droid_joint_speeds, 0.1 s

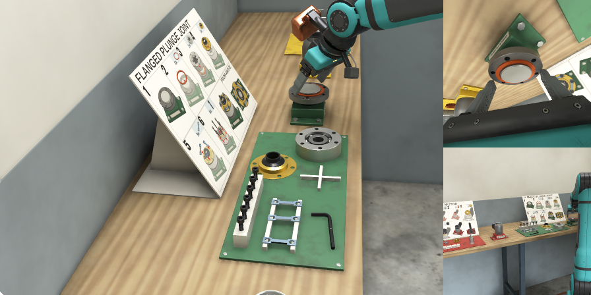R joints 43 5 106 0 38 0, 609 -506 886, 38 -36 -85, 68 73 0, 86. Camera 654 687 1427, 13 -85 -51, -99 -11 -8

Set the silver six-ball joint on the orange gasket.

[-0.15, -0.22, 0.16, 0.02, 0.06, -0.04, 0.22]
